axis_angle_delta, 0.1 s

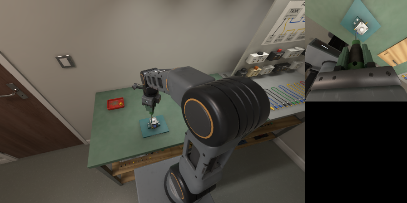R 412 48 237, -1 0 -100, 78 -62 -1, 31. Base. Head -15 47. Camera 17 146 714, 66 -18 -73, -26 -97 0

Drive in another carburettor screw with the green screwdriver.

position: -0.1 0.0 0.0; rotation: 0.02 0.00 1.00 29.5; gripper: 2.4
